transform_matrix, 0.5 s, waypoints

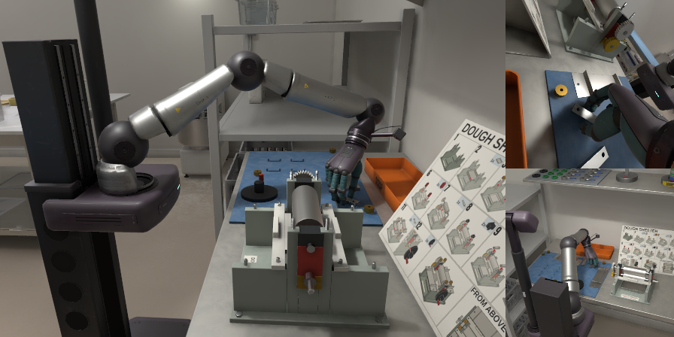R 609 87 23, 0 0 -100, -66 -75 0, 29, tips 15 25 124, 24 69 126, 6 69 125, -10 40 66, -21 39 60. Base. Camera 450 -843 439, -9 94 -34, 100 8 -2
matrix: 0.747 -0.665 -0.001 0.609 -0.665 -0.747 -0.004 0.087 0.002 0.003 -1.000 0.023; gripper: 0.029; thumb: 0.015 0.025 0.124; index: 0.024 0.069 0.126; middle: 0.006 0.069 0.125; ring: -0.010 0.040 0.066; little: -0.021 0.039 0.060
base: 0.000 0.000 0.000

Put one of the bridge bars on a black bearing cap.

matrix: 0.747 -0.664 -0.002 0.609 -0.664 -0.747 -0.007 0.087 0.003 0.006 -1.000 0.021; gripper: 0.003; thumb: 0.015 0.031 0.124; index: 0.024 0.060 0.126; middle: 0.006 0.063 0.125; little: -0.021 0.039 0.059
